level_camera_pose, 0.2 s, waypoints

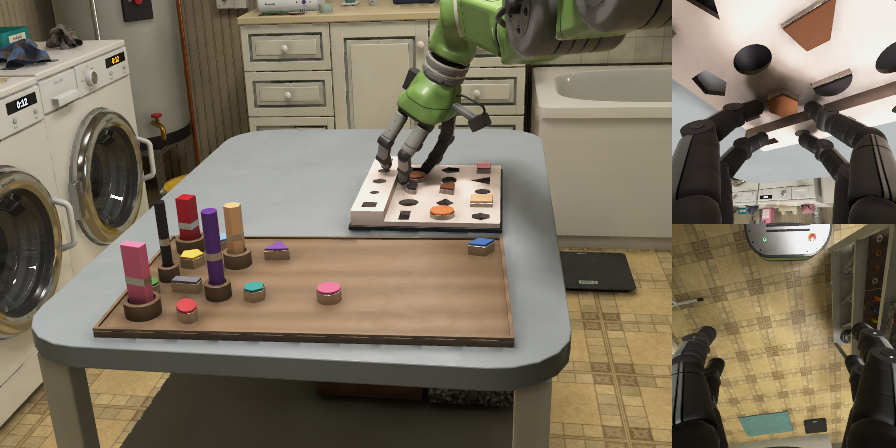R 554 274 768, 0 100 0, -94 0 34, 126, tips 18 -74 147, 18 74 147, -18 74 147, -18 -74 147. L 84 364 1148, -32 91 28, -66 0 -75, 38, tips 18 27 147, 18 -27 146, -18 -24 146, -18 24 146. Base. Camera 401, -2 37 93, 100 5 0
R639568442500600500406500534126t500500500i500500500m500500500r500500500 L521591537468591528434500425038t500500500i500500500m500500500r500500500 B500500500

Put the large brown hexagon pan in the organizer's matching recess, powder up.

L521591537468591528434500425025t500495499i500508498m500507498r500493498
